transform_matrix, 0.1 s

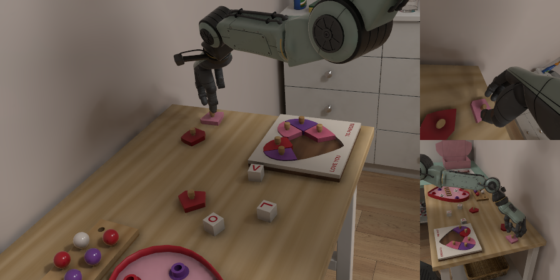R 719 -170 54, 0 0 -100, 82 -58 0, 32, tips 20 31 149, 30 82 150, 8 82 150, -13 49 79. Base. Camera -21 588 561, 61 -61 -51, -75 -65 -13
matrix: 0.579 0.815 0.001 0.719 0.815 -0.579 0.001 -0.170 0.002 0.000 -1.000 0.054; gripper: 0.032; thumb: 0.020 0.031 0.149; index: 0.030 0.082 0.150; middle: 0.008 0.082 0.150; ring: -0.013 0.049 0.079
base: 0.000 0.000 0.000

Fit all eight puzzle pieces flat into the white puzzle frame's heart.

matrix: 0.579 0.815 0.001 0.718 0.815 -0.579 0.001 -0.170 0.001 0.000 -1.000 0.049; gripper: 0.027; thumb: 0.020 0.035 0.149; index: 0.030 0.077 0.150; middle: 0.008 0.078 0.150; ring: -0.014 0.048 0.079
